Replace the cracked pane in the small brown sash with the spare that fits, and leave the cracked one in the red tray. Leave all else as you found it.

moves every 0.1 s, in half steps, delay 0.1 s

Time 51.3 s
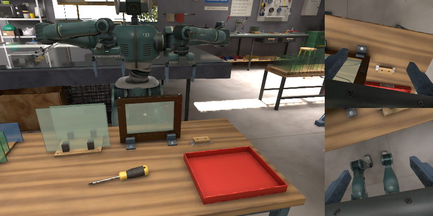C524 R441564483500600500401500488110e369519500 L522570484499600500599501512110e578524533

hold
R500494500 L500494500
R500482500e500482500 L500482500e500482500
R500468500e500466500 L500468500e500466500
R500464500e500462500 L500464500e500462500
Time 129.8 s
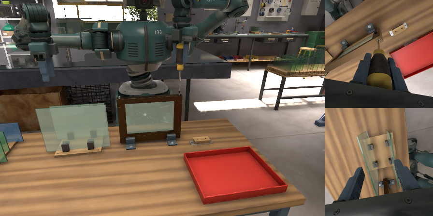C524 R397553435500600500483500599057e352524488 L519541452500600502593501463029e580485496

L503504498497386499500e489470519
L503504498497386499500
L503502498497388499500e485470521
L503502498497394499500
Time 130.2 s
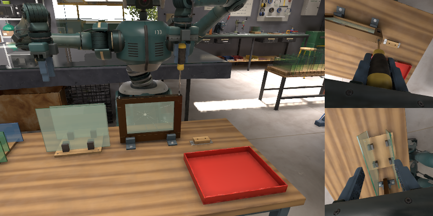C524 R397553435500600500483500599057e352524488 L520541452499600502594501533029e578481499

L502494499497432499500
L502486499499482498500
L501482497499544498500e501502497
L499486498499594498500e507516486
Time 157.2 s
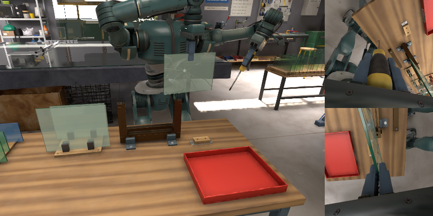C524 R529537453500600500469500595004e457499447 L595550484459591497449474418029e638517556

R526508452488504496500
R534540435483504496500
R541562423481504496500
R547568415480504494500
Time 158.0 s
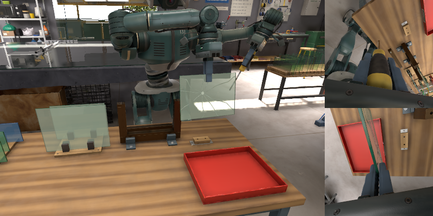C524 R543555425505597477475524594004e467507445 L595550484459591497449474418029e638517556

R549572411477504494500
R549570411477504494500
R548568412478506493500
R547568415478506493500
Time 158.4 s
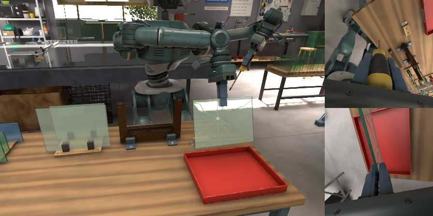C524 R554571406507592462480539590004e478517446 L595550484459591497449474418029e638517556

R540558426480504494500
R532548443483502496500
R519550466489502498500
R508558487
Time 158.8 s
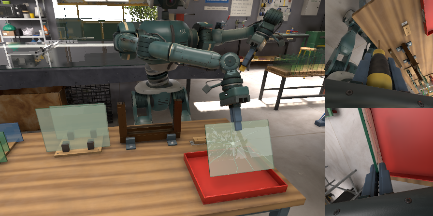C524 R562584390509586450484551585004e490527451 L595550484459591497449474418029e638517556

R503554498
R501544502
R500530500
R500524500499500498510
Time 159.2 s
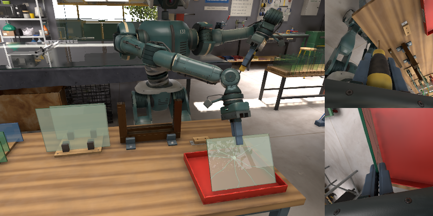C524 R563596389509585448485553584004e494535453 L595550484459591497449474418029e638517556

R500512500499500498508
hold
hold
hold
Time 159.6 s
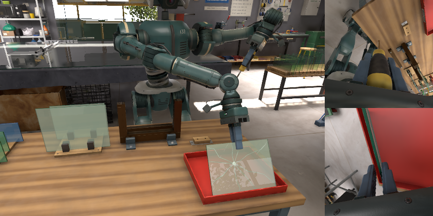C524 R563598389510585448485553583012e494536453 L595550485459591497449474418029e638517556

R501498497
R501500494500500500504
R501506502
R498514511500500500511
R494524520
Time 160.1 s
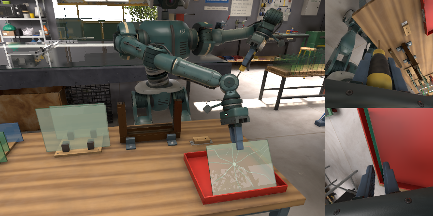C524 R563599388510585448485553583016e494536454 L595550485459591497449474418029e638517556

R496532527500500500507
R495540529
R495544529500500500507
R496548527
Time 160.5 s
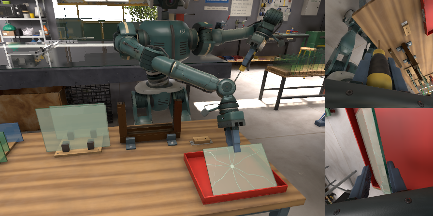C524 R562607394510585448485553583035e491539452 L595550485459591497449474418029e638517556

R495550522500500500506
R496548517
R496544512
R498534508
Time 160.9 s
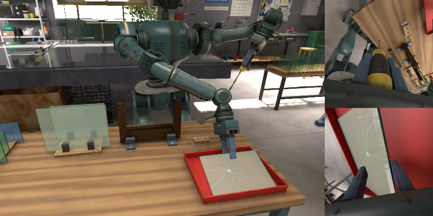C524 R561616398510585448485553583045e491543453 L595550484459591497449474418029e638517556

R500522504
R499510506
R499502510
R497500514500500500503
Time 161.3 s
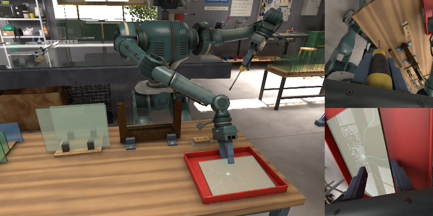C524 R561622400510585448485553583045e491546453 L595550484459591497449474418029e638517556

R495498515
R496498517
R498500518
R499502513
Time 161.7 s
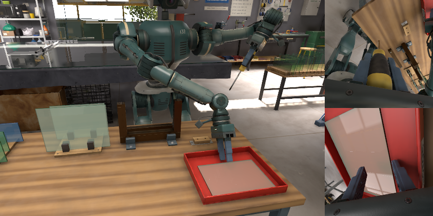C524 R560621403510585448485553583048e489545452 L595550485459591497449474418029e638517556

hold
R498500501
hold
hold
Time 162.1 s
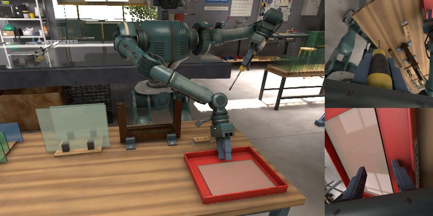C524 R560621405510585448485553583048e489545452 L595550485459591497449474418029e638517556

R500486500
R500468500
R500440500
R496414500
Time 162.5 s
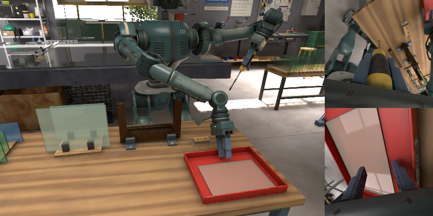C524 R560617405510585448485553584048e487541450 L595550484459591497449474418029e638517556

R483394506503500501500
R461390513507498503497e448420474 Le500500500
R434404524509498503500
R411424532512498504500
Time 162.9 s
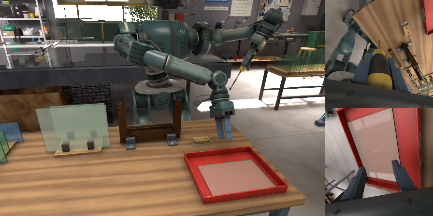C524 R556598406510586450484551584045e480529446 L595550485459591497450474418029e638517556

R395446537515496505500
R385460539515496505500
R380470542518496505500
R380472542518496505497
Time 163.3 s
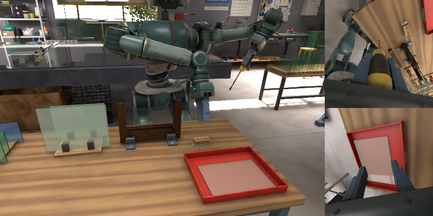C524 R532584415509591459481542589045e452517442 L595550484459591497450474418029e638517556

R380472542518496505500
R381470544518498505500
R382470543518498505500e389484534
R381470544516496506500e388488544
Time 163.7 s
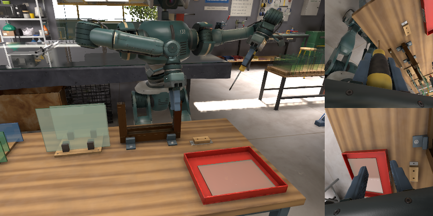C524 R510578423507595469478532592042e433514445 L595550484459591497450474418029e638517556

R380470542516496506500e389496553
R380470542519496507496e396502560
R381470544519496507500
R381470544518496505500
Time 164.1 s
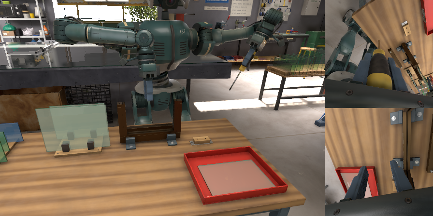C524 R485571432505598480474520594042e410513456 L595550485459591497449474418029e638517556

R384470542518498505500
R390476540518498505500
R414498532515496505500
R439522523515496505500
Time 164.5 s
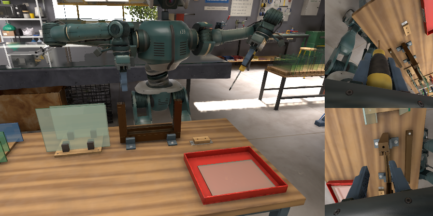C524 R462565442502600492471508595038e391518472 L595550485459591497450474418029e638517556

R467536512
R486534504507500503500
R498520501
R500506500
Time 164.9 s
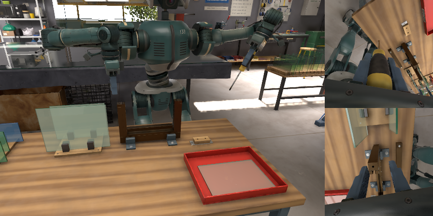C524 R453570445500600499469501595038e387522478 L595550484459591497450474418029e638517556

hold
hold
B500498499
B499493495
B499485489
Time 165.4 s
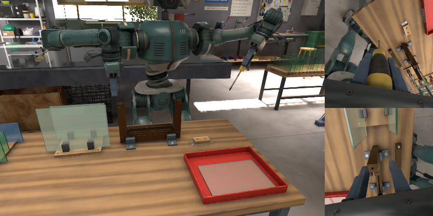C524 R453571445500600500470500595038e386523478 L595550484459591497449474418029e638517556

B498477483
B498472479
B497469477
R500500500 B497468477
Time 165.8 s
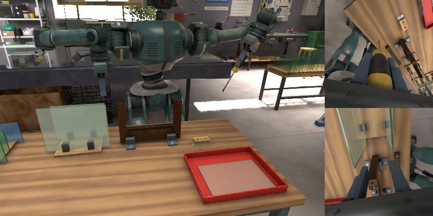C524 R437571445500600500475500597038e371523483 L581550477459591499445474420029e626517545

B497468477
B497471479
B498476482
B499484488
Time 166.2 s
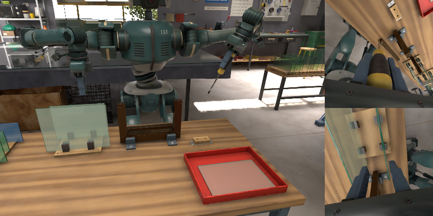C524 R418571447500600500481500598038e355523489 L563550470459591502440474424029e614517534

B499491493
hold
hold
hold
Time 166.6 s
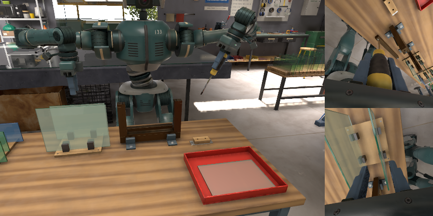C524 R413571448500600500483500599038e352523490 L558550468459591502439474425029e611517533

hold
hold
hold
hold
R500512500
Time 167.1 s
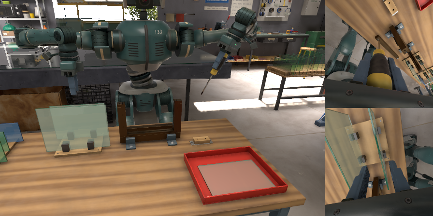C524 R413571448500600500483500599038e352523490 L559550468459591502439474425029e611517533

R499526503
R498550504
R498566504
R499568503
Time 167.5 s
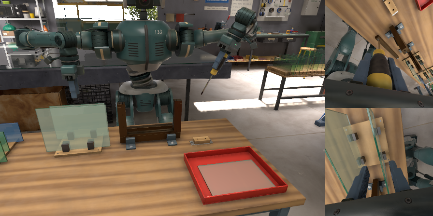C524 R413579449500600500483500599038e351525490 L559550468459591502439474425029e611517533

R499560503
R501546502500498500500
R500532500
R500516500500500500500
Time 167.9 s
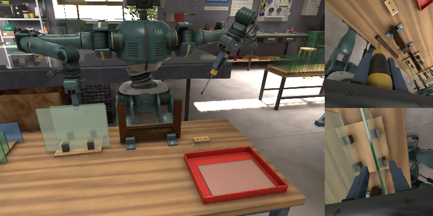C524 R413590449500600500482500598038e351526490 L559550468459591502439474425029e611517533

R500506500
hold
hold
R500500500500500500462
hold
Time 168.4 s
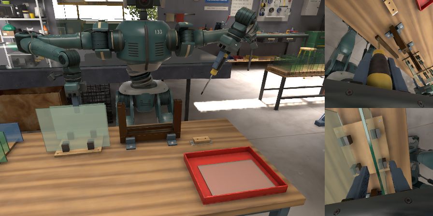C524 R413592449500600500482500598038e351527490 L559550468459591502439474425029e611517533

hold
hold
hold
hold
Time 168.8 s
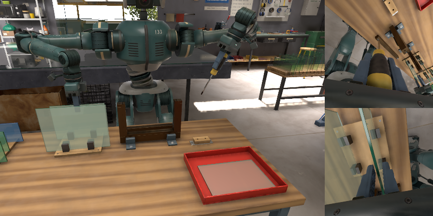C524 R413592449500600500482500598006e351527490 L559550468459591502439474425029e611517533

hold
hold
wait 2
R500488500
R500472500
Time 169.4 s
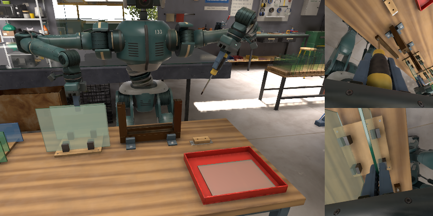C524 R413592449500600500483500598004e351527490 L559550468459591502439474425029e611517533

R500450500
R500432500
R500416500
R500406500
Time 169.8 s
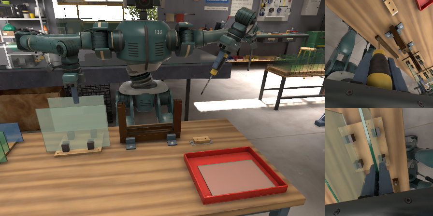C524 R413578449500600500482500598004e351525491 L559550468459591502439474425029e611517533

R500396500e504474495
R500388500e508468490
R501384502e512464485
R507386500e515464479
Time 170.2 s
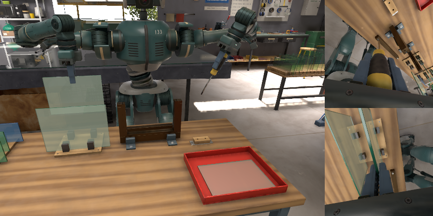C524 R413558449500600500482500598004e352521489 L559550468459591502439474425029e611517533

R528402499e524454468
R554426498
R583458496
R605484496
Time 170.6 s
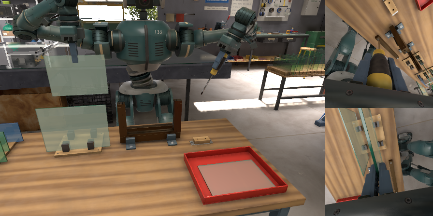C524 R423539448500600500483500598004e360508479 L558550468459591502439474425029e611517533

R617500496
R617502496e578456437
R617502496e585458443
R617502496e589464447
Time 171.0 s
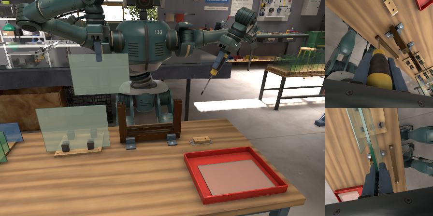C524 R447539447500600500483500598004e377499465 L559550468459591502439474425029e611517533

R617504496e597470451
R615504494e602474458
R614504495e603480464
R611504495e601486472
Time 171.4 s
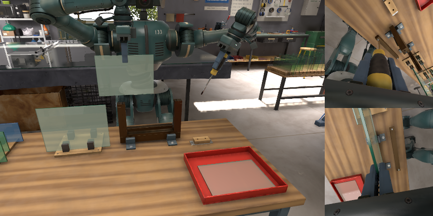C524 R469540447499600501483499598004e393495458 L559550468459591502439474425029e611517533

R595506496501500497500e588492481
R573510495
R543516496
R516522499
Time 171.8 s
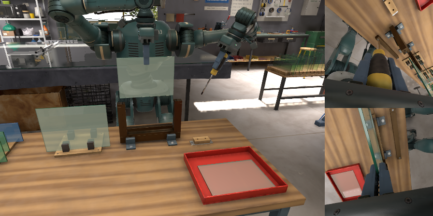C524 R487542446500600501483499598004e412493453 L559550468459591502439474425029e611517533

R502516499
hold
hold
hold
R503498501
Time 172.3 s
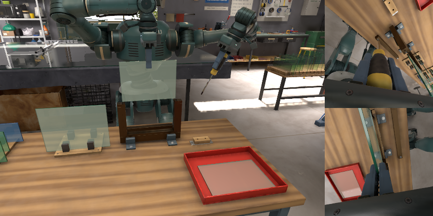C524 R488545446500600501483499598004e414494452 L559550468459591502439474425029e611517533

R504502502
R504508502
R501514502
R500516500
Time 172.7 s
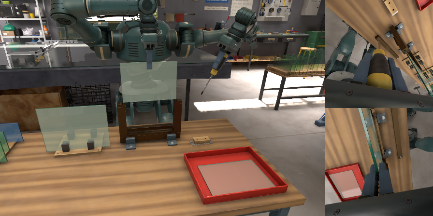C524 R489546446500600501483499598004e415494452 L559550468459591502439474425029e611517533

R500514500
R500508500
hold
hold
